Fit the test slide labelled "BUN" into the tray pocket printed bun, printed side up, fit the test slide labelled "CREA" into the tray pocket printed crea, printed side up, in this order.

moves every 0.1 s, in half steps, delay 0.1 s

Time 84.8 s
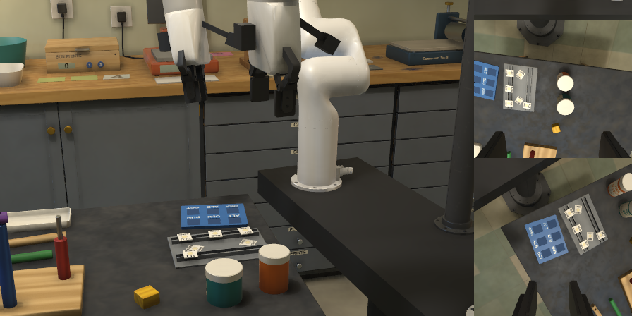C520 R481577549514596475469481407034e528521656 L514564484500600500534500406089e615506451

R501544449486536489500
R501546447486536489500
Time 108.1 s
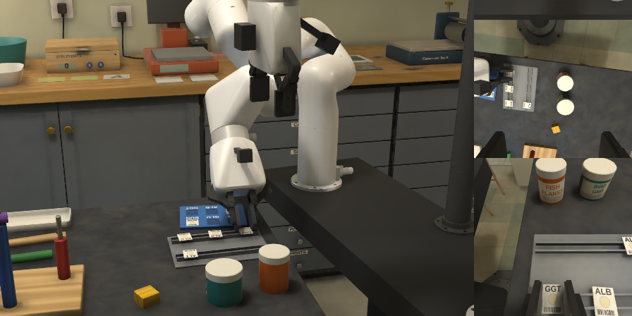C520 R505629521515571431402500478023e501527633 L514564484500600500534500406089e616506451

R500500500
hold
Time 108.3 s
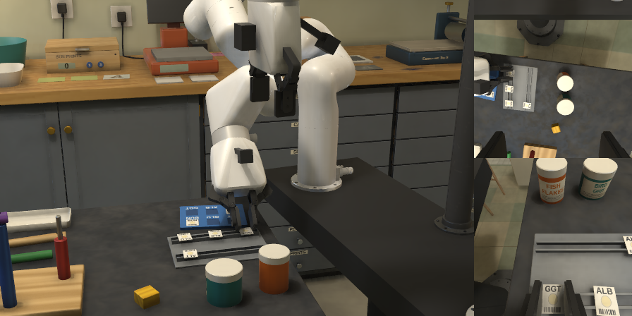C520 R505629521515571431402500478023e500527633 L514564484500600500534500406089e616506451

hold
R500500500500500500510
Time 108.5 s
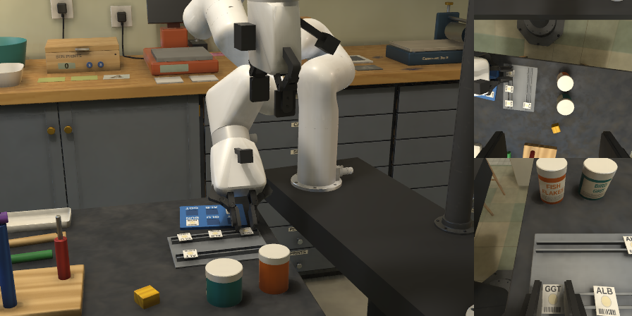C520 R505629521516571431402500478023e501527633 L514564484500600500534500406089e616506451

R500500500500500500509
R500500500
